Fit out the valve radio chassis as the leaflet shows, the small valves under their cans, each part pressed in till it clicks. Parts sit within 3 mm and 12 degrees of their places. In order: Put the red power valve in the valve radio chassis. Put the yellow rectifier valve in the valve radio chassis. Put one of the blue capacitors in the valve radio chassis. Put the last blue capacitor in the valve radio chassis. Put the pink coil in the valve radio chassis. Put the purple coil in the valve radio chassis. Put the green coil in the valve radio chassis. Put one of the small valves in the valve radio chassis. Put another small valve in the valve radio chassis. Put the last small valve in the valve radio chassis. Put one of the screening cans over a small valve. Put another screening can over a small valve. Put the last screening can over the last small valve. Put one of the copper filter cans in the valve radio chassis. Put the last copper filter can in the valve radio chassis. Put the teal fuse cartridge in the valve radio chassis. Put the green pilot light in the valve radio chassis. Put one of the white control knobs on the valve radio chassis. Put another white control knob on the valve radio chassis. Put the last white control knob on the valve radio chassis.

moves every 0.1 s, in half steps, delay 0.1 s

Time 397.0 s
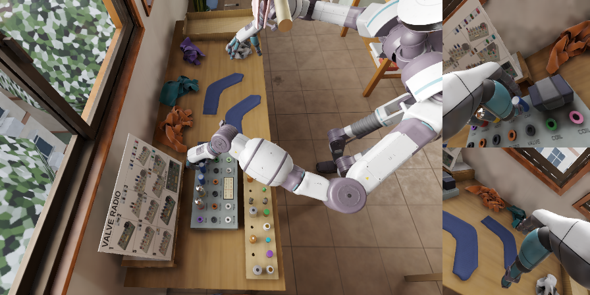C558 R519702510500600499400500495119t521486652i530630654m506630655e612696593 L464737372499600499599501511019t522463653i534424655m509423654e591697321

hold
L500510500t500490498i499505499m500505499
L500520500t501483495i499508497m500508497e502502498
L500526500t502476492i498511496m500511495
L498526500t503473491i498513496m499512495
L500524500t503470489i498514495m499513494
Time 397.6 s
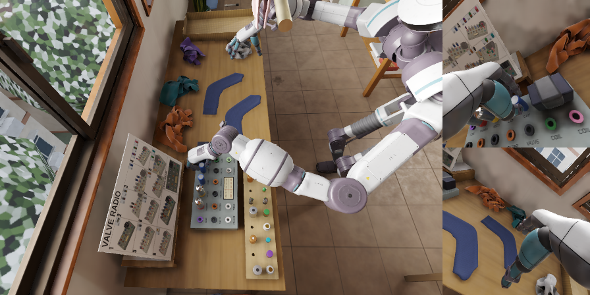C558 R519702510500600499400500495119t521486652i530630654m506630655e612696593 L464738372498600499599502511017t522462653i534424654m509424654e591698320

Lt503469489i498515495m499514494
L498514500
L498504500t503471490i497513496m500513495
L498496500t503474491i497512496m500512495
L498490500t502477492i498510496m500510496
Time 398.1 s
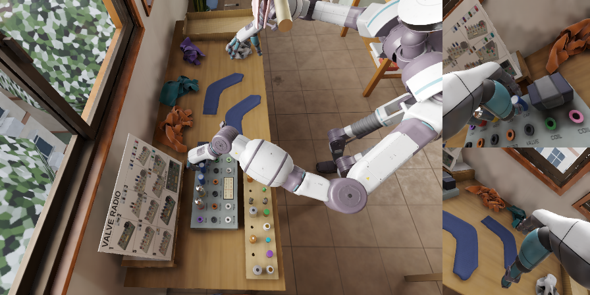C558 R519702510500600499400500495119t521486652i530630654m506630655e612696593 L464738372499600499599501511016t521462653i534425654m508424654e591698320

L498488500t502480494i498509497m500509497
Lt502482494i498508497m500508497
Lt501483495i498507498m500507497
Lt501484496
Lt501488497i499505498m500505498
L500492500t500496499i500502499m500502499
L500496500t500500499i500499500m500499500
hold
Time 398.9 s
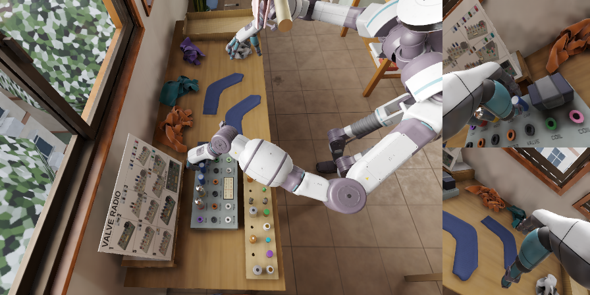C558 R519702510500600499400500495119t521486652i530630654m506630655e612696593 L464738372499600499599501511019t522464653i534424654m509423654e591697320

Lt500500499i500499500m500499500
Li500499500m500499500
L500498500t500502500i500497500m500497500
L506480500t500505501i500493500m500493500
L516462499t500506501
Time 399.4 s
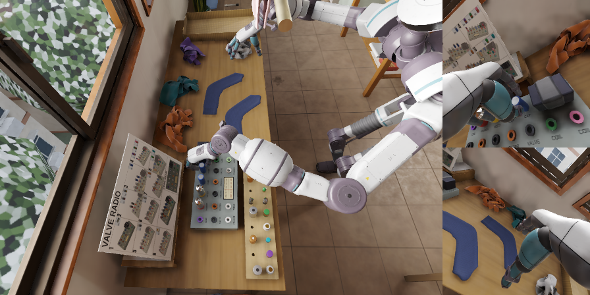C558 R519702510500600499400500495119t521486652i530630654m506630655e612696593 L464737372499600499599501511023t521465653i534422654m509421654e591697320

L540458495500494500500t500503500m500496500
L568466491500486498500t500499500i500499500m500499500e533488457
L593480485500478498500t500498500m500501500e546494446
L611492482500470498500e556500442
L623506483502464498500e558508445
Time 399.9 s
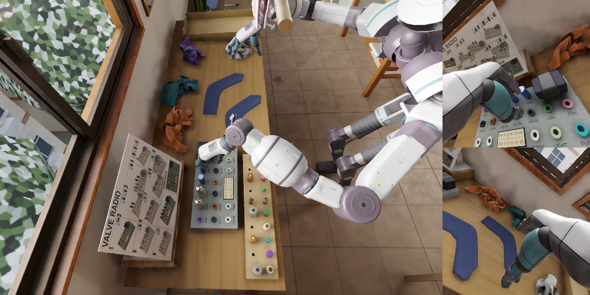C558 R519702510500600499400500495119t521486652i530630654m506630655e612696593 L480728370498600499597502523032t521468653i534416654m509415655e598695312

L625510483502460498500e557508452
L625512483500460496500e553506458
L625512483500460496500e549504464
L623514483500462496500e546504468
L617518483500466494500e544506471
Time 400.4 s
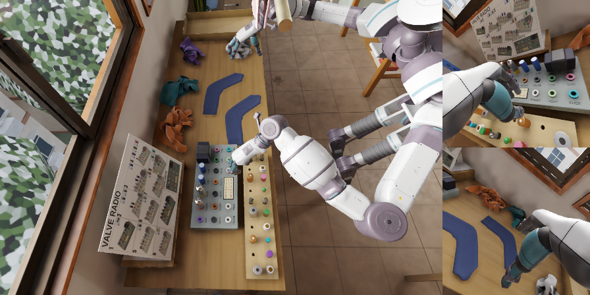C558 R519702510500600499400500495119t521486652i530630654m506630655e612696593 L512730366498600500584502555031t521468653i534416654m509416655e613697299

L599524486500472494500e538508477
L579528488500480496500e533508483
L554532494500488496500e525508486
L532532496
L512522499
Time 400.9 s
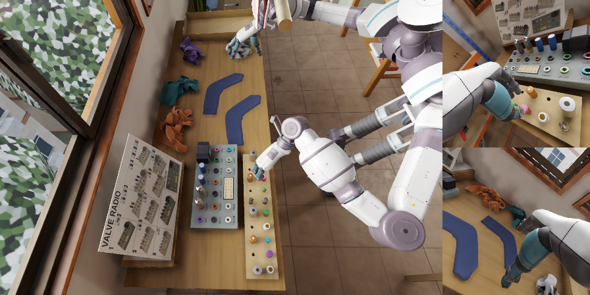C558 R519702510500600499400500495119t521486652i530630654m506630655e612696593 L534736363499600500572501570031t521468653i534416654m509416655e624698292

hold
hold
hold
L500512500
L500526500
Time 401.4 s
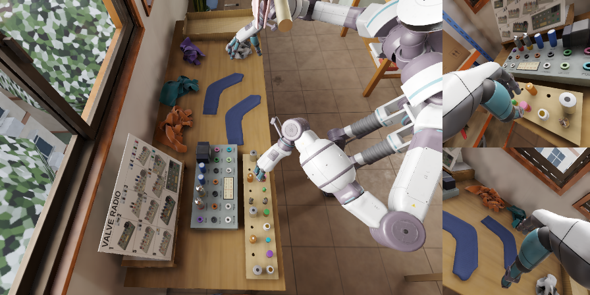C558 R519702510500600499400500495119t521486652i530630654m506630655e612696593 L534738363500600500572500570031t521468653i534416654m509416655e625699292

L500540500
L500544500t500498500i500501500m500502500
L500540500t500495500i500504500m500505500
L500530500t500495500i500504500
L500518500t500495500i500504500m500505500
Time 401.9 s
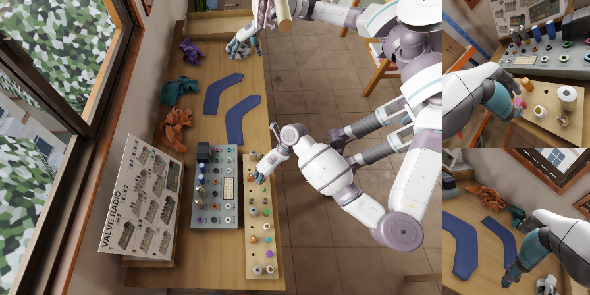C558 R519702510500600499400500495119t521486652i530630654m506630655e612696593 L534748363500600500572500570026t522465653i534418654m509419655e626703292

Lt500495500i500505500m500505500
Lt500496500m500505500
Lt500495500i500505500m500505500
Lt499500500i500505500m500500499
Li500505500
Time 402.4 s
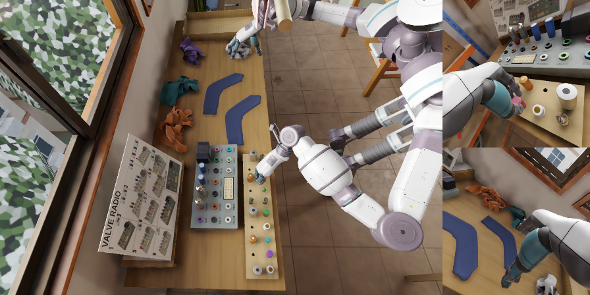C558 R519702510500600499400500495119t521486652i530630654m506630655e612696593 L534749363500600500572500570016t522461654i534424655m509424655e627704292

Lt500495499i499501500m500503499
Lt501489497i499501499m500506499
Lt501491498i499500499m500504499
Lt501491498i500502499m500504499
Lt501491498i499504499m500505498
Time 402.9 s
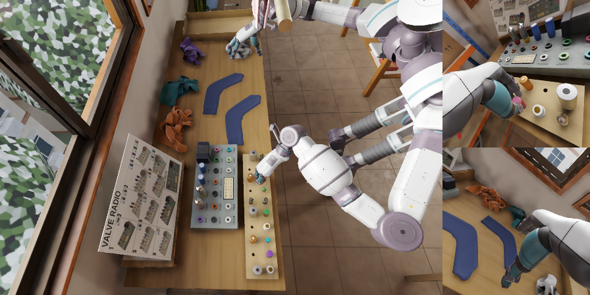C558 R519702510500600499400500495119t521486652i530630654m506630655e612696593 L534749363500600500572500570015t521460653i534425655m509425655e627704292

hold
hold
Lt501490497
Lm499506498
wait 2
L500480500
L500456500e492478497
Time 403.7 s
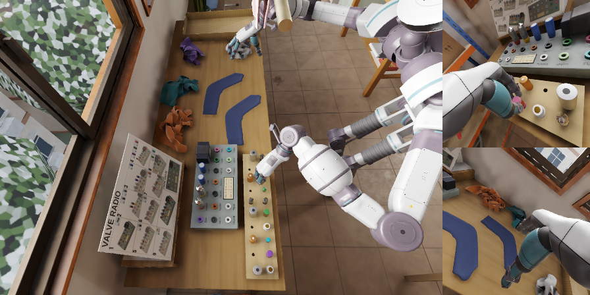C558 R519702510500600499400500495119t521486652i530630654m506630655e612696593 L534749363500600500572500570014t522459653i533425655m508425655e627704292

L494430502t500490497i500505498e482472501
L485418511e469476510
L456418531500488500500t500489497m500506497e429488541
L430430551500476498500m500507497e393496572
L418454560500472498500t500490497i499504499m500506497e386488583
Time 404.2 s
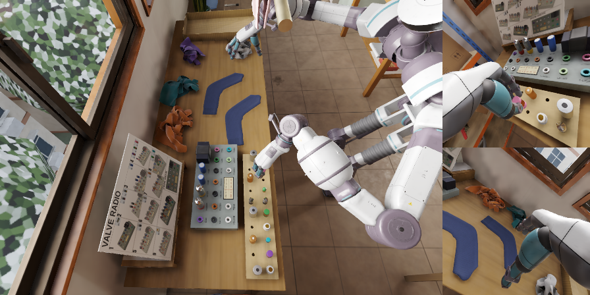C558 R519702510500600499400500495119t521486652i530630654m506630655e612696593 L530732365499600500570500572014t522459653i534425654m508425655e619699295

L420478558500470498500t500488497e397454572
L424486554498468500500i499505499m500507498e405420565
L420486556498464502500e403402575
L410488563500460502500m500507497e405404591
L401488570500458500500e406414611
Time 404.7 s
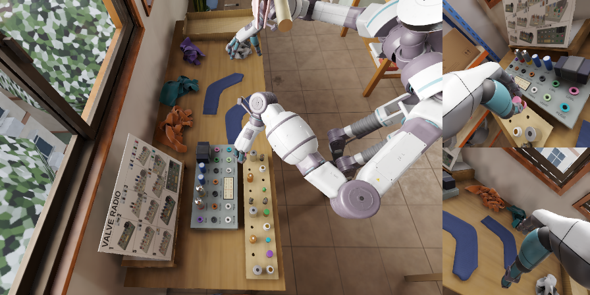C558 R519702510500600500400500495119t521486652i530630654m506630655e611696593 L509725380501600500546500589014t522459653i534425655m509425655e592685315

L397490572500456500500e411432629
L407500567498462502500e427446628
L420508558498470502500e445452617
L443516540500482502500e462462587
L466526525e480474552
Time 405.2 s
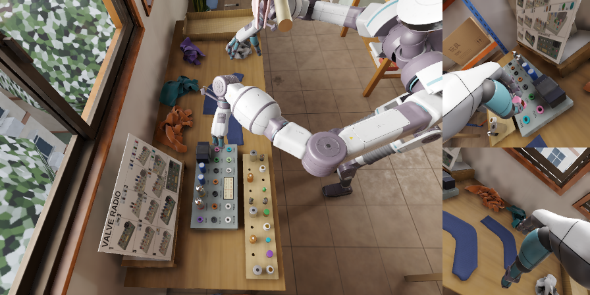C558 R519702511500600499400500495119t521486652i530630654m506630655e612696593 L485724397501600500512500599013t522460653i534425655m509425654e571667347

L483522511e494484521
hold
hold
L502502500500500502500
hold
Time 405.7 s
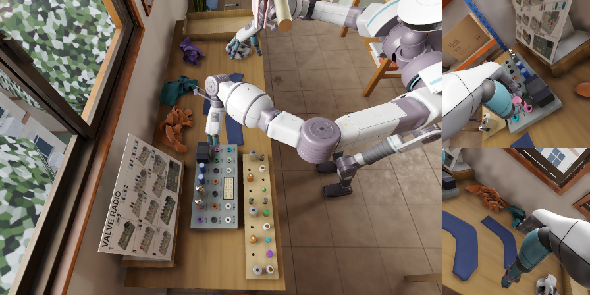C558 R519702510500600499400500495119t521486652i530630654m506630655e612696593 L480728400501600500509500600013t522460653i534425655m509425654e568663354

hold
L498518498e498498502
L498536498e498496504
L498542498e498498506
L496532498
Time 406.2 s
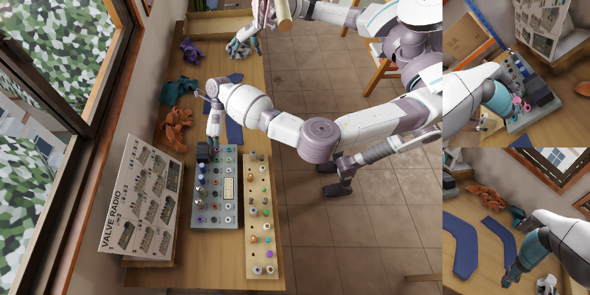C558 R519703510500600499400500495119t521486652i530630654m506630655e612696593 L480732400500600500509500600013t522460653i534425655m509425654e568663354

L500526498
L502522500
L500514500
L500510500
hold
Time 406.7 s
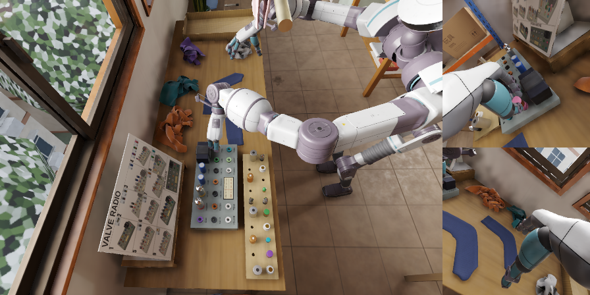C558 R519702510500600499400500495119t521486652i530630654m506630655e612696593 L479739400500600500509500600013t522460653i534425655m509425654e568665355

hold
hold
L500510500t501485496i499506498m499509497
L498518500t502475491i498511496m499513494
L500524500t503468487i497514494m499516492
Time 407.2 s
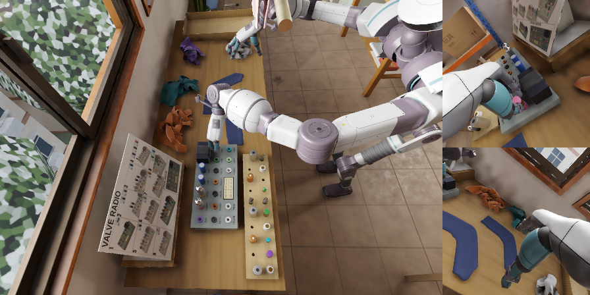C558 R519702510500600499400500495119t521486652i530630654m506630655e612696593 L479740400500600500509500600013t522459653i534426654m509426654e568666355

L500530498
L498530498t503467487i497514495m499515494
hold
L500520498
L500510498t503470489i498513496
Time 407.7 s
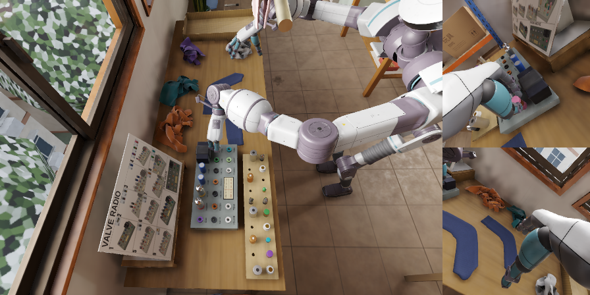C558 R520702511500600499400500495119t521486652i530630654m506630655e612696593 L479740400499600500509500600011t521458653i534426654m508426654e568667355

L500502498t503474491i498511496m500512495
L500496498t502478493i498509497m500511496
Lt502481494i498507498m500509497
Lt501483495i499506498m500508497
Lt501487496i499504499m501506498
Lt501488497
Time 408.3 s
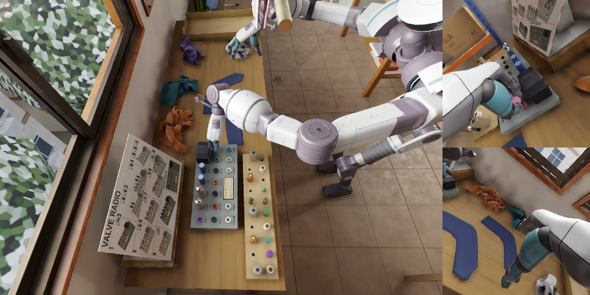C558 R519702510500600499400500495119t521486652i530630654m506630655e612696593 L479740400500600500509500600013t522459653i534426654m508426654e568666355

Lt501491498i499503499m500504499
L500500500t500497499i500501499m499502499
L500502500t500499500i501500500m499500500
L500504500t500500499i500499500m500499500
Lt500500499m500499500
Lt500501500i499499500m500498500
L500498498t500503500i500497500m500497500
L502480494t500507500i500492500m500492500e502480494
L507460485t500502500i500497500m500497500
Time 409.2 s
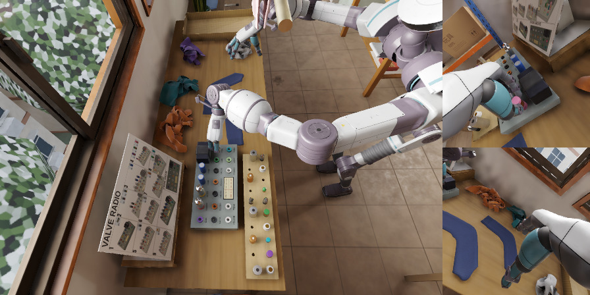C558 R519702510500600499400500495119t521486652i530630654m506630655e612696593 L479740400500600500509500600019t522463654i534424655m508423655e568667355

L517452463500502500500t500503500i500496500m500496500
L531460435500506498500t500502500i500497500m501498500
L539474407502510500500m501497500
L548488390502512500500e558480385
L553498382500514498500e566486385
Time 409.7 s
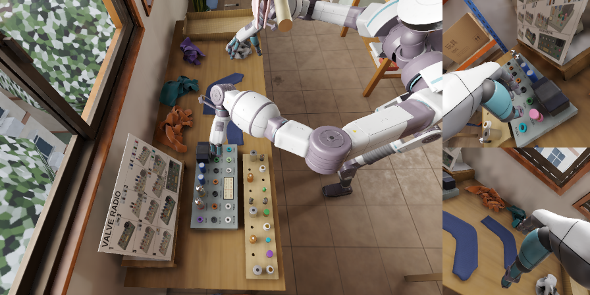C558 R519702511500600499400500495119t521486652i530630654m506630655e612696593 L485730387500600500513500599030t522468653i534417655m509417655e574660340

L553498382500514498500e574486388
L553504382500516498500e580496392
L553500382500516500500e588494395
L555504380500516498500e591498403
L553502380500516500500e597496408
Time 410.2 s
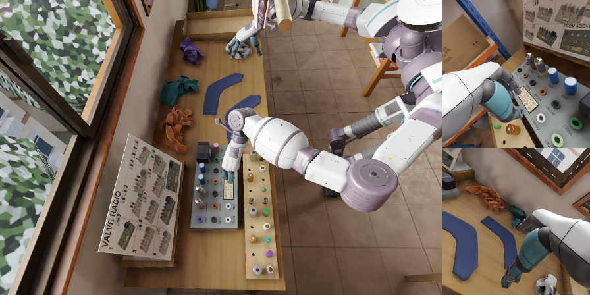C558 R519702510500600499400500495119t521486652i530630654m506630655e612696593 L499730356500600500527500596032t522468653i534416655m509416655e594658311

L553504380500518500500e602506414
L553502382500518500500e608502420
L555504380502516500500
L553502380502516500500
L555504380500516500500
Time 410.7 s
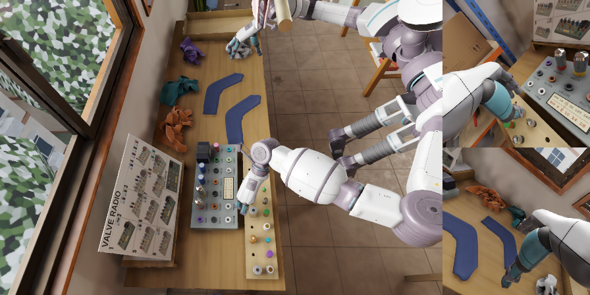C558 R519702510500600499400500495119t521486652i530630654m506630655e612695593 L512731328500600500540500591032t522468653i534416655m509416655e621658289

L553502382500516500500e607506452
L551504384500514500500
L550508390500512500500
L545514402500510500500
L536522419500508500500
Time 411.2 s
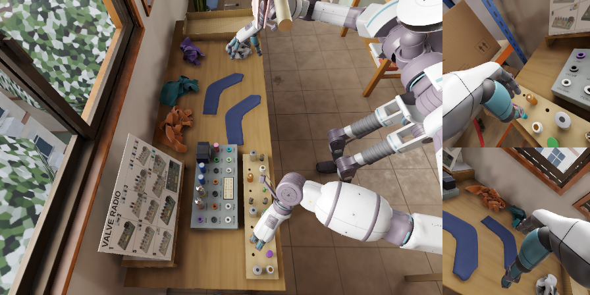C558 R519702510500600499400500495119t521486652i530630654m506630655e612696593 L527732294501600500554500584032t522468653i534416655m509416655e649661277

L522526446
L512528471
L505520490
hold
hold
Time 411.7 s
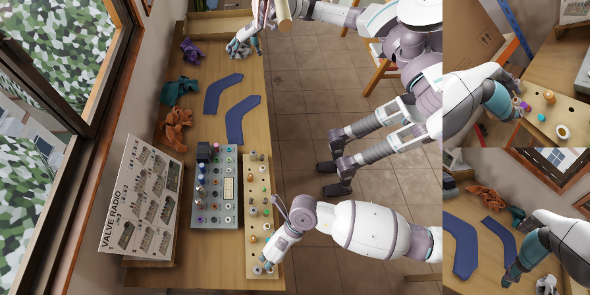C558 R519702510500600499400500495119t521486652i530630654m506630655e612696593 L533738282501600500557499582032t522468653i534416655m509416655e659664274

hold
L500514500
L500528500500500502500
L500540500
L502544500t500497500i500502500m500502500e496500500
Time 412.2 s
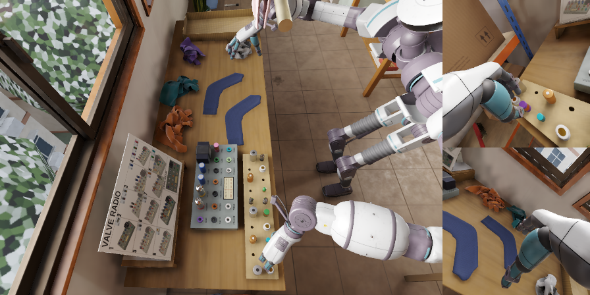C558 R519702510500600499400500495119t521486652i530630654m506630655e612696593 L533740282500600500557500582032t522468653i534416655m509416655e659665274

L500540500t500494500i500505500m500505500
L500530500m500505500
L500518500t500495500i500505500m500505500
L500506500t500496500i500505500m500506500
Lt500496500i500505500m500505500
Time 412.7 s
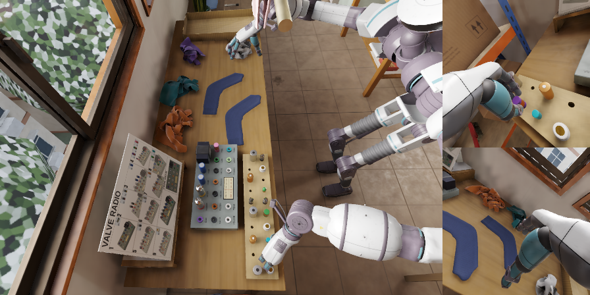C558 R519702510500600499400500495119t521486652i530630654m506630655e612696593 L533750282500600500557500582021t522463653i534421655m509421655e657666275

Lt500495500i500505500m500506500
Lt500499500i500501500m500501500
Lt500495498i499502499m500503498
Lt500490496i499504498m499505497
Lt501487496i499505498m499506497
L500496500
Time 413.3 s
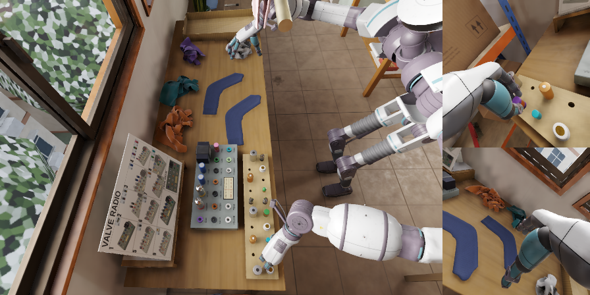C558 R519702510500600499400500495119t521486652i530630654m506630655e612696593 L533750282500600500557500582016t522461654i534425655m509425655e657666275

L500480500
L500458500t501491498m500505498
L494434502t500493498i499503499m500504498
L484418507
L455418521500502498500t500492498
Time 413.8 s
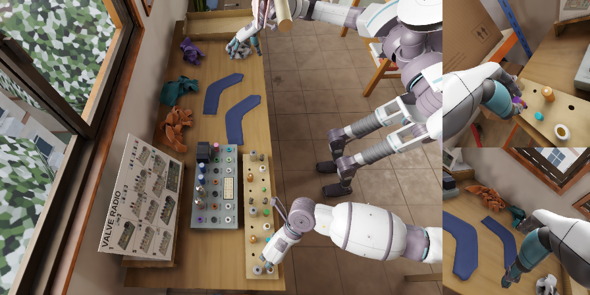C558 R519702510500600499400500495119t521486652i530630654m506630655e612696593 L533742282499600500557500582014t522460653i534425654m509425654e658665274

L424430536500504498500i500504499e427474518
L395452550500506500500t501490498m500505499e398472530
L384470557498506500500e389476539
L382484557498508500500m500506498e387482545
L382490557500508500500t501489497i499505498e388486553
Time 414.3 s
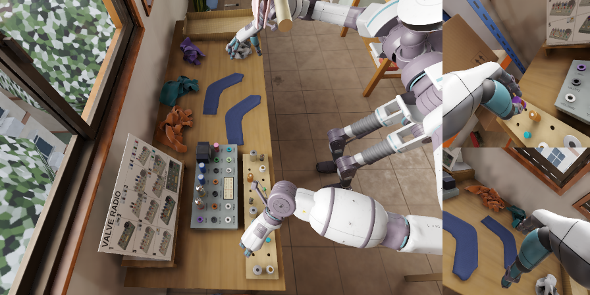C558 R519702510500600499400500495119t521486652i530630654m506630655e612696593 L512726291500600500560500580014t522460653i534425654m509424655e639659280

L382492557500508500500e392490558
L382490557498508502500e395490564
L384494557498508502500i499505499e397498570
L388498555498506502500e405502573
L401504548498506502500e417504570
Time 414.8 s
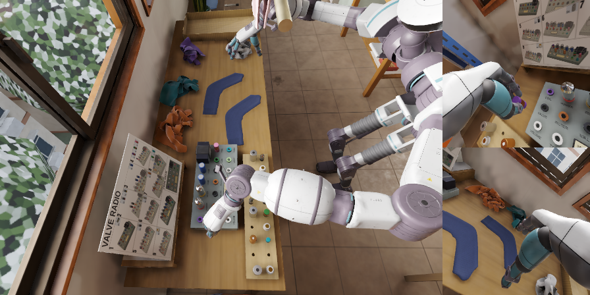C558 R519702510500600500400500495119t521486652i530630654m506630655e612696593 L482724306501600500565499576014t522459653i534425654m509425655e610656296

L421514538
L448522524500502504500
L469526512
L488520503
L496508500
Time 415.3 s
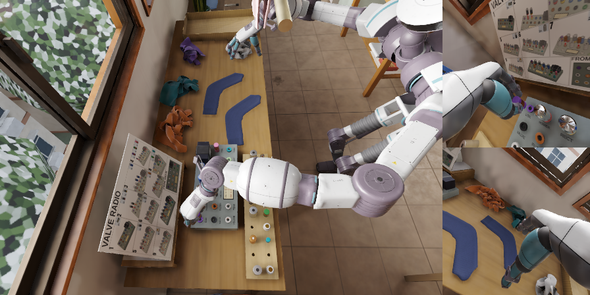C558 R519702510500600499400500495119t521486652i530630654m506630655e611696593 L463727315501600500568499574014t522459653i534425654m509425655e594659310

hold
hold
hold
hold
L500500498
L500500496
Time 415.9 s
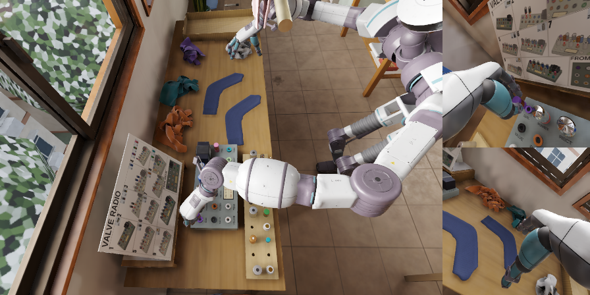C558 R519702510500600499400500495119t521486652i530630654m506630655e612696593 L463728315500600500568500574014t522459653i534425654m509425655e594660310

hold
hold
hold
L502520502
L502538502498500500500
L500546502
